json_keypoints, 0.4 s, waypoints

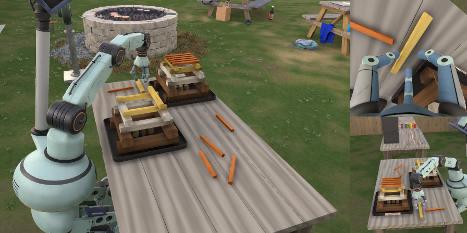R 525 391 61, -7 2 -100, 96 -28 -7, 46, tips 0 -31 147, 27 16 147, -27 16 147. Base. Camera -228 -1050 763, 49 70 -52, 82 -57 2
{"arm": {"points": [532.7, 388.2, 180.6, 493.2, 399.9, 63.2, 556.4, 381.1, 58.7], "thumb": [0.0, -31.0, 146.6], "index": [27.0, 15.6, 146.5], "middle": [-26.7, 15.7, 146.6]}, "base": [0.0, 0.0, 0.000]}

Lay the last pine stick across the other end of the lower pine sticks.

{"arm": {"points": [532.8, 390.8, 152.4, 493.4, 402.7, 34.9, 556.6, 383.9, 30.5], "thumb": [0.0, -31.1, 146.6], "index": [26.4, 15.3, 146.5], "middle": [-26.3, 15.8, 146.7]}, "base": [0.0, -0.2, 0.000]}
